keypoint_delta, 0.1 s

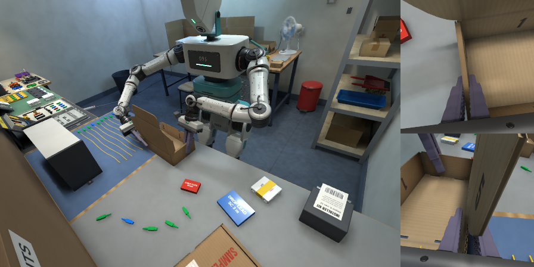R -349 611 752, 65 47 -60, -68 0 -74, 19. L -138 623 690, -26 93 -27, -73 0 68, 8. Base. Camera 660, -6 60 79, 99 11 0

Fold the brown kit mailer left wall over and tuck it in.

R500500500503501503497501496 L500501500502499498496500504 B500500500
